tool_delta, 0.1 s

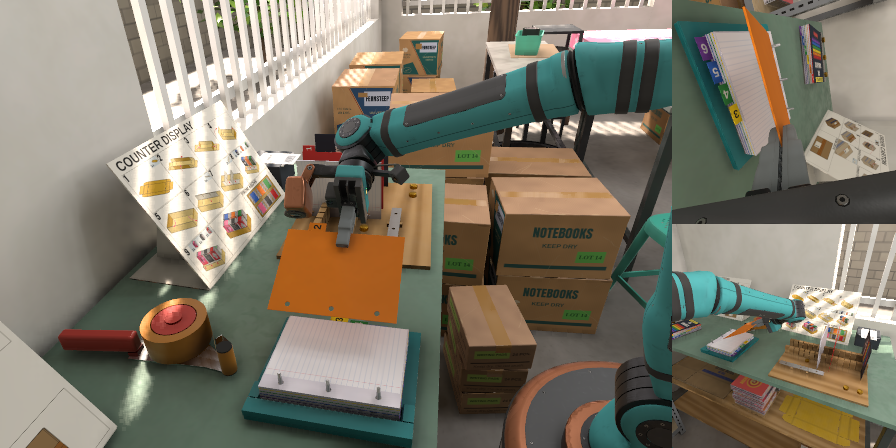R -8 397 616, -19 45 -87, -9 -90 -44, 1. Base. Camera 1369, -3 51 86, 100 5 0

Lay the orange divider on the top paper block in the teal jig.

R511496571483499501499 B500500500
